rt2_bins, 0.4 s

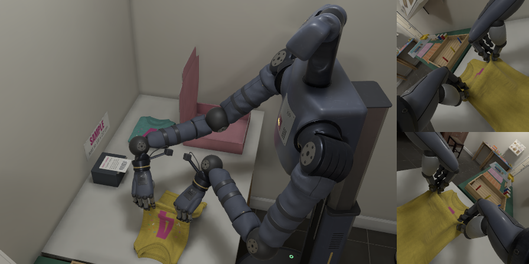R 551 -27 108, -9 -1 -100, -2 100 -1, 0, tips 16 38 124, 22 53 126, 3 54 126, -13 48 122, -28 49 109. L 436 26 111, 6 -6 -100, -75 -66 0, 0, tips 16 -40 124, 22 -54 127, 2 -50 125, -13 -47 122, -28 -49 109. Base. Camera 417 977 1264, -3 -77 -63, -100 3 0

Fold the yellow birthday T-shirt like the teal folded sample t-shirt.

0 130 133 134 128 128 128 255 128 128 128 128 128 128 128 128 128 128 128 128 128 128 128 130 132 133 128 128 128 255 128 128 128 128 128 128 128 128 128 128 128 128 128 128 128 128 128 128
